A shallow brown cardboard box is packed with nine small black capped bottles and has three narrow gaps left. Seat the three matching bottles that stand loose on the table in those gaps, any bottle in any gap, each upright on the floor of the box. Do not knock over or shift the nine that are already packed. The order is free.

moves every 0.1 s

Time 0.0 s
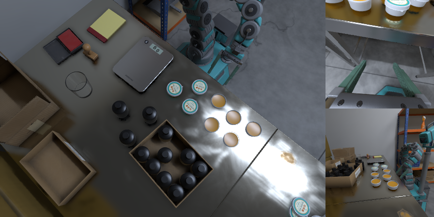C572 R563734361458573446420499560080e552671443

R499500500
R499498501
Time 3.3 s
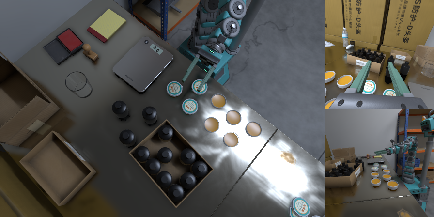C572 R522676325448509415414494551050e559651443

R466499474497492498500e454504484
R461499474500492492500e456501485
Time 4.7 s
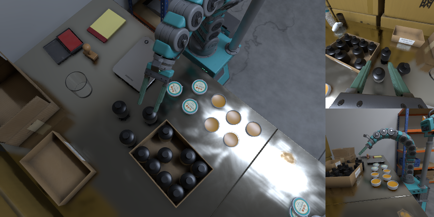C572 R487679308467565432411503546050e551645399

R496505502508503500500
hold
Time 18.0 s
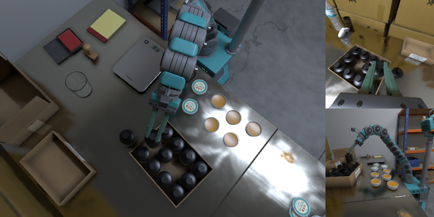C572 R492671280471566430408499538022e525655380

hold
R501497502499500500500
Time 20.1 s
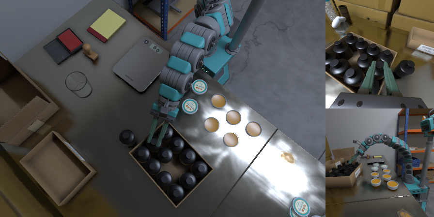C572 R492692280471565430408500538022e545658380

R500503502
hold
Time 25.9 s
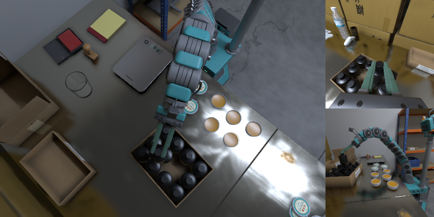C572 R499669267472555421406500533022e530658375

R537502478500493500500
R527502485500495500500
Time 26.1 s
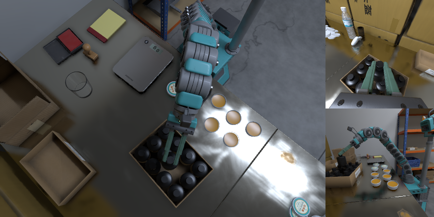C572 R505670262476555420404499529022e530661371

R517501491499497500500
R508500496
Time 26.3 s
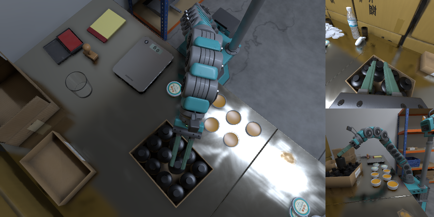C572 R511671259479555419403500525022e531662369

hold
hold
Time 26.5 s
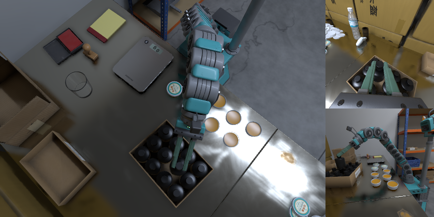C572 R512671258479554419403500525022e532662369

hold
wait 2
R500502502
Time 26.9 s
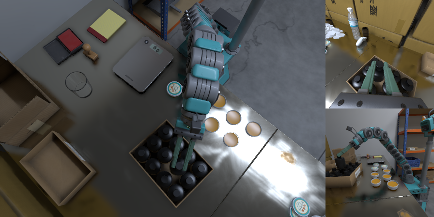C572 R512671258479554419403500525022e532662369

R500505502
R500509502
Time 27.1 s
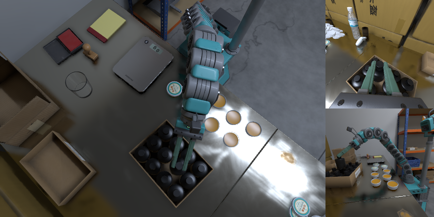C572 R512672259479554419403500525022e533662370

R500513502
R499513502e503505503
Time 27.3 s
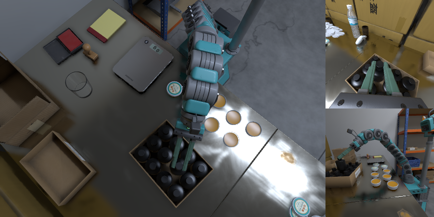C572 R512675258479554419403500525022e534662371

R500513502e502507502
R500515501
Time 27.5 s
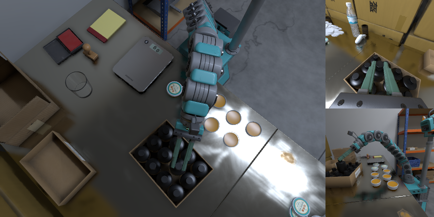C572 R512678259479554419403500525022e535663371

R500517501
R500516502
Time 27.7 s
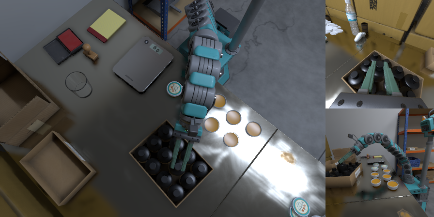C572 R512682258479554419403500525022e536665372

R501518502
R500519502e514508500
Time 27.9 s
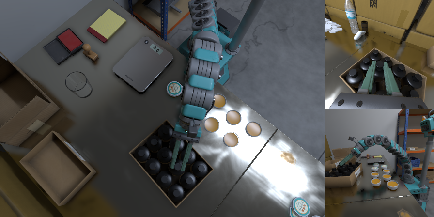C572 R512686258479554419403500525022e539667373

R499516502e518506498
R499512502e519504498
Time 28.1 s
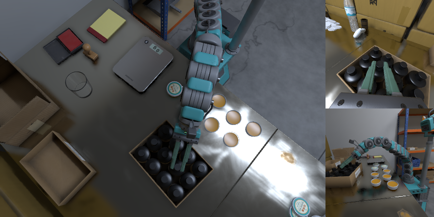C572 R512690258479554419403500525022e543668372

R500509502e512504497
R500506502e508503498
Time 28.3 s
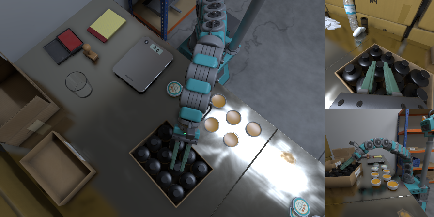C572 R512693258479554419403500525022e545669372

R501502502
hold
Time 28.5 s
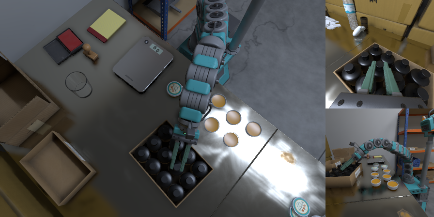C572 R512693258479554419403500525022e547669372

hold
hold
hold
